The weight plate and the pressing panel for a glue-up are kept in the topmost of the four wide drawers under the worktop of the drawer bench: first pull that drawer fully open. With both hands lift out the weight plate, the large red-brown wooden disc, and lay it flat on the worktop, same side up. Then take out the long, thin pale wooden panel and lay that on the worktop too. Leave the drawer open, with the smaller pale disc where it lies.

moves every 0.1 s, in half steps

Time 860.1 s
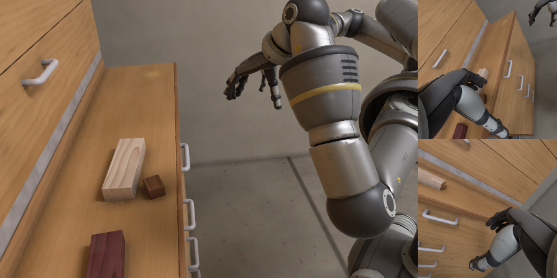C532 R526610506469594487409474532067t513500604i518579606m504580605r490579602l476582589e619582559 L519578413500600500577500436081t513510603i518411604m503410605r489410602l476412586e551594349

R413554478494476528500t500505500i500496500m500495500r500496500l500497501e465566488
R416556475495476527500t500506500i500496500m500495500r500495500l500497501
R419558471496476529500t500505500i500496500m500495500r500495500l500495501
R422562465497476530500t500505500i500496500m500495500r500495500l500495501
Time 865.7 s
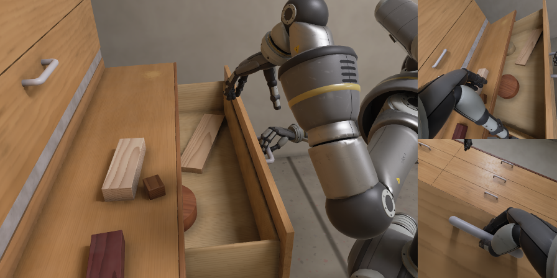C532 R540659486428554455442419495000t513533603i519547606m504541604r490539602l478545591e653667537 L519578413500600500577500436081t513510603i518411604m503410605r489410602l476412586e551594349

R607494509496496504500
R605494508496496506500
R597492507
R586492506497496504500t505525487i497479490m500497497l500499500
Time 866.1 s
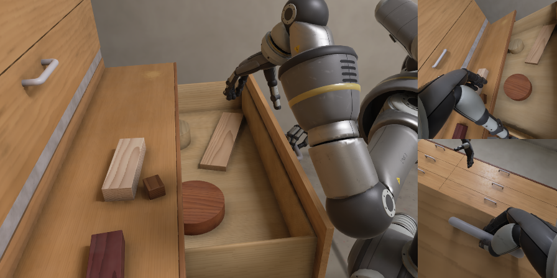C532 R561659488428551453444417495000t513533603i519546606m504541604r490538601l478545591e674664540 L519578413500600500577500436081t513510603i518411604m503410605r489410602l476412586e551594349

R570494505497496504500
R551494504
R539494503
R532494502
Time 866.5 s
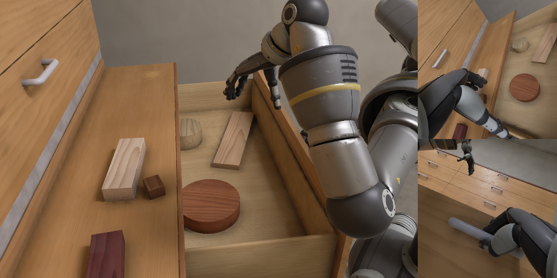C532 R572659489428550452445416495000t513533603i518545605m504540602r490537601l478544591e686660542 L519578413500600500577500436081t513510603i518411604m503410605r489410602l476412586e551594349

R525494501
Rt504527486i498481491m500498499
hold
hold
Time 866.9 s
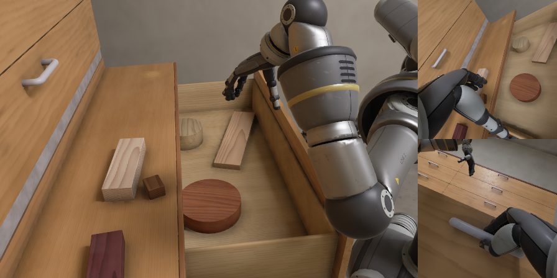C532 R572659488428550452445416495000t512533603i517547606m504541603r490538602l477545592e688659542 L519579413500600500577500436081t513510603i518411604m503410605r489410602l476412586e551594349

Rt504525488i499481492l500499500
Rt502513495i500491497m500499499r500499499
Rt501500500i500499500m501500500r500499500l501500500
Rt500499500i499500500m500501500r500501500l501500500
R514494502l500501500
Rt501501499i500499499m500499498r500501499l500501500
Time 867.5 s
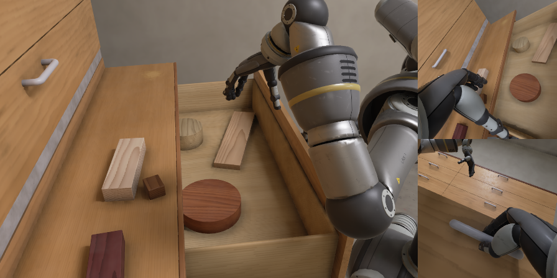C532 R573659488428550451446416495006t510529604i517551607m504545605r489541603l476547592e688658543 L519578413500600500577500436081t513510603i518411604m503410605r489410602l476412586e551594349

Rt501501499i500500499m500499498r500500499l500502500
Rt501497499i500504498m500503498r500504499l501504499
Rt502492500i500510499m500507499r500512500l501509499
Rt502487500i501512498m500512499r500521500l502514499
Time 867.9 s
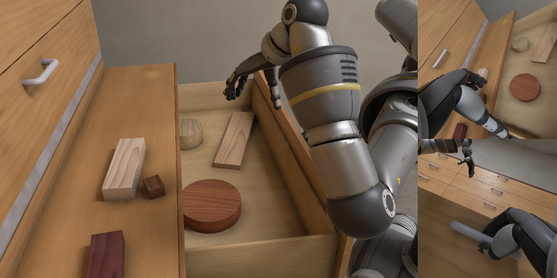C532 R574658488428549451446416495012t511527604i517553606m503550605r489545602l476550592e689658543 L519579413500600500577500436081t513510603i518411604m503410605r489410602l476412586e551594349

Rt502485500i501511499m500512499r501524498l501516499
Rt501487501i501508500m500516500r501513499l501511500
Ri500506501m500511501r501508500l500509500
Rt500497500r500502501
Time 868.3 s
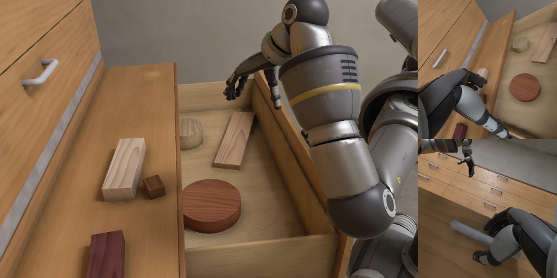C532 R574658489428550451446416495041t513511604i518566605m503565604r490567601l478567591e689658542 L519579413500600500577500436081t513510603i518411604m503410605r489410602l476412586e551594349

hold
hold
hold
R505488502
R514472502
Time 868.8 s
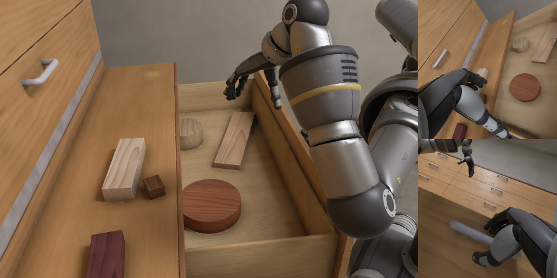C532 R575657489428550451445416495046t513510604i518569606m503569605r490569602l477571591e690658543 L519578413500600500577500436081t513510603i518411604m503410605r489410602l476412586e551594349

R522454505
R527442509499500498500
R507434519496498491500t500499500i500501499m500501500r500501500l500501500
R475430530492496479500i500500499m500500501
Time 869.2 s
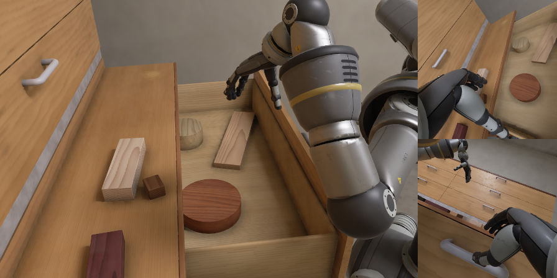C532 R579645491430551450443418496046t513510604i518569606m503569605r490569602l477571591e692653546 L519578413500600500577500436081t513510603i518411604m503410605r489410602l476412586e551594349

R451436536489494470500t500498501i500502500m500502501r500502500l500502500
R444448535488494466500t500500501i500500501m500499500r499500500l499500500
R441456529488494466500t500497500i500503500m500503499r500503500l500503500
R439460526488494466500t500499500i500501500m500501500r500501500l500501500
